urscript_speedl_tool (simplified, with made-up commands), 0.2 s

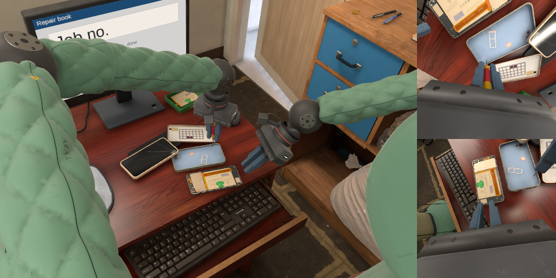R 139 777 667, -64 74 -19, -28 0 96, 13. L 45 763 770, 0 100 0, -90 0 44, 13. Base. Camera 824, 3 71 70, 100 -4 0

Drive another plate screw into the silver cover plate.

right: speedl(in_tool([0.000, 0.000, 0.000, 0.00, 0.00, 0.00]), a=5)
right: rq_move(225)
left: speedl(in_tool([0.000, 0.000, 0.000, 0.00, 0.01, -0.10]), a=5)
left: rq_move(255)
set_base([0.000, 0.000, 0.00])
